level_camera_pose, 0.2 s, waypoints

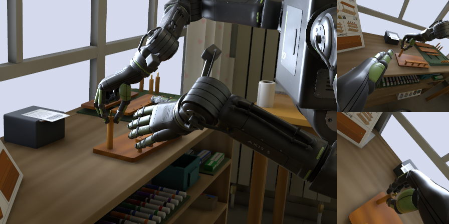R -120 372 1310, -6 100 0, -100 -6 -1, 7, tips 14 36 124, 24 58 126, 6 59 126, -11 43 56, -22 42 50. L 49 312 1044, 35 57 74, 92 -7 -38, 30, tips 56 -104 75, 26 -144 96, 5 -154 102, -17 -144 97, -39 -121 88. Base. Camera 469, 2 26 97, 100 -6 0
R470593578494600500400494499007t500500500i500500500m500500500r500500500l500500500 L512578511535557574592493462030t500500500i500500500m500500500r500500500l500500500 B500500500

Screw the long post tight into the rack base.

R470593577494600504413493549000t503510497i498493498m500495498l501500500 L512578511535557574592493462029t500500501i500501500l499498497
